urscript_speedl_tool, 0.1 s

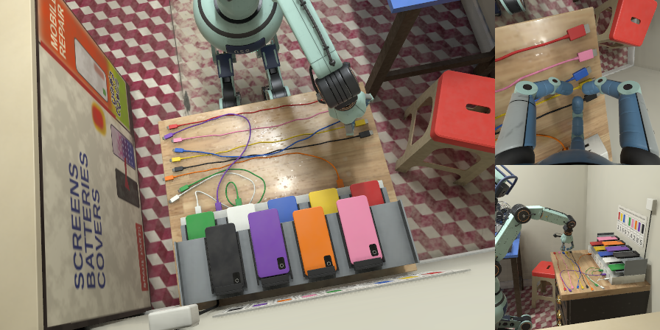R 205 1014 428, 29 95 14, 81 -16 -56, 16, tips 0 -16 132, 14 8 133, -14 8 132. Base. Camera 1054, -7 96 28, 100 7 0

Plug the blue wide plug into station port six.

speedl(in_tool([-0.005, -0.012, 0.092, -0.07, -0.04, 0.24]), a=5)
rq_move(226)
set_thumb([0.000, 0.000, 0.000])
set_index([0.000, 0.000, 0.000])
set_middle([0.000, 0.000, 0.000])
set_base([0.000, 0.000, 0.00])
